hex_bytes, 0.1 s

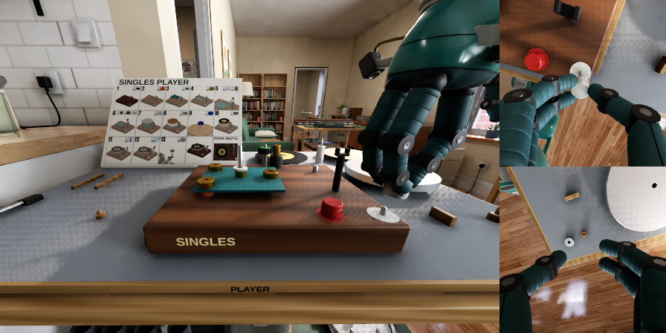R 366 1 224, -1 100 0, 25 0 97, 36, tips 0 -27 146, 12 26 146, -12 26 147. L 168 67 170, -2 100 3, 97 1 25, 12, tips 0 14 145, 12 -14 146, -12 -15 146. Base. Head 0 19. Camera 177, 0 32 95, 100 0 0

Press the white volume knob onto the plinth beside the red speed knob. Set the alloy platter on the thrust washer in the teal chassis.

800800800800800800B6380080080080080080080080080080E8018448157D9801FFF800800800800800800800800800800800800800800
